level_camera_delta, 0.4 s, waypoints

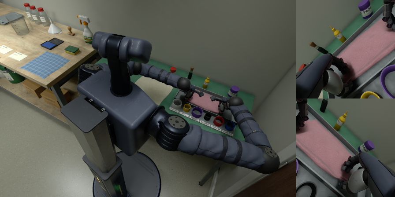R 472 845 650, 0 100 0, 35 0 94, 26, tips 15 26 125, 24 67 125, 6 68 125, -10 40 66, -22 39 59. L 287 846 750, 0 100 0, -60 0 -80, 27, tips 15 -26 124, 24 -67 125, 7 -67 125, -10 -40 66, -21 -39 60. Base. Camera 867, 3 75 66, 100 -3 0

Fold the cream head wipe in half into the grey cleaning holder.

R486469507500500500530t500485500i500515500m500514500r500500500l501500500 L486468508500500500529t500515500i500486500m500486500r500501500l500500500 B500500500
